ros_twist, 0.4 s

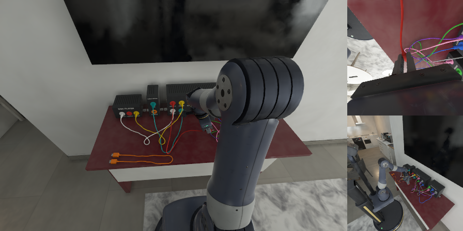R 444 -73 119, -1 -38 -93, 100 -2 0, 11. Base. Head -6 46. Camera 21 145 676, 69 -7 -72, -10 -100 0

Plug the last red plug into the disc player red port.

twist: {linear: {x: 0.076, y: 0.241, z: 0.041}, angular: {x: 0.01, y: 0.00, z: 0.83}}
gripper: {position: 0.000}
cmd_vel: {linear: {x: 0.000, y: 0.000}, angular: {z: 0.000}}
head: {pan: 0.00, tilt: 0.00}
